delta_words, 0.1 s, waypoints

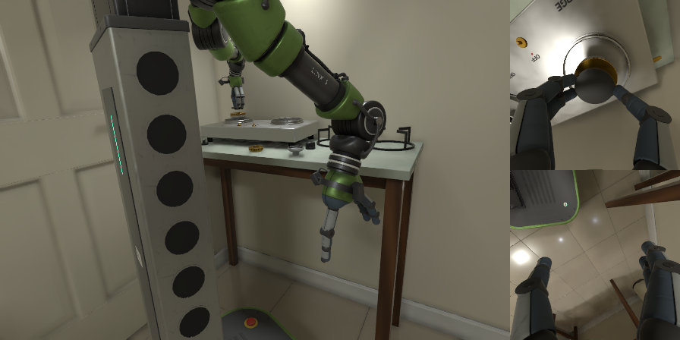R 179 305 530, 21 97 14, 80 -25 54, 126, tips 0 -75 146, 12 74 147, -12 74 147. L -91 78 1417, 1 100 -3, -36 3 93, 51, tips 0 35 145, 12 -34 147, -12 -33 147. Base. Camera 1056, -2 28 96, 100 6 0

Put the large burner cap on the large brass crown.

R right 0 tipaway 0i500500500m500500500 L down 18 away 1 tipaway 1 close 14t500492499i500508499m500507499 B500500500
